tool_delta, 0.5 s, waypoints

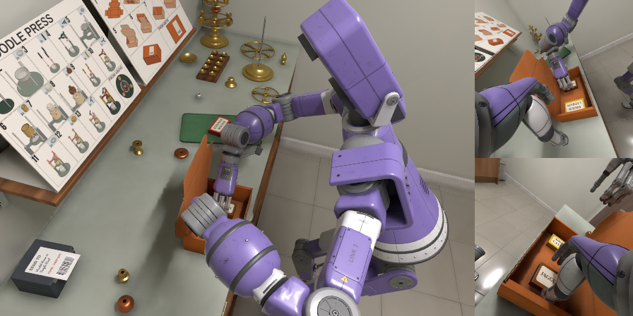R 44 948 769, 0 100 0, -24 0 -97, 61, tips 15 8 124, 21 84 125, 4 84 125, -13 84 122. L -11 792 553, 0 100 0, 9 0 -100, 75, tips 15 -2 124, 21 -92 125, 4 -91 125, -13 -92 122. Base. Camera 1000, 6 69 72, 100 -8 0

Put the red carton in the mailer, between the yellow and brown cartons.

R483426449494499493532t500484500i500518500m500520500r500517500 L500500500500500500501t500500500i500500500m500500500r500500500 B500500500
